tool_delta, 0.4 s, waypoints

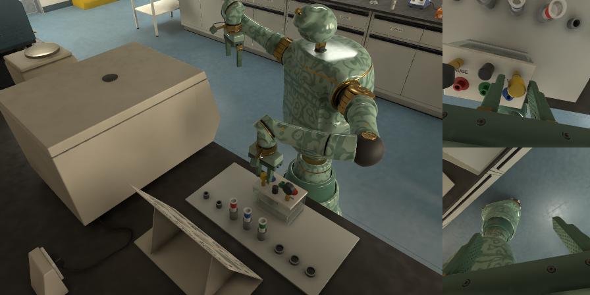R 33 628 1356, 0 100 0, -36 0 93, 110. L 123 830 831, 0 100 1, -72 -1 69, 36. Base. Camera 990, -2 64 77, 100 3 0

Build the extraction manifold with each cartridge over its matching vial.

R500500500 L502501475500500500500 B500500500
